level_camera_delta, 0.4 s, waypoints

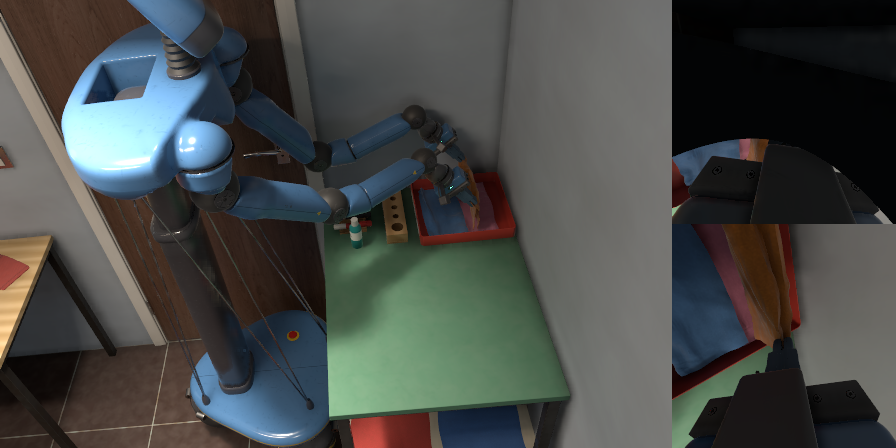R 271 1295 1398, 64 77 2, 77 -64 2, 3. L 263 1279 1593, 64 77 2, 77 -64 2, 2. Base. Camera 2217, -8 69 72, 99 11 0

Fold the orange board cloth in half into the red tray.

R491512499500500502499 L490512501500500502499 B500500500
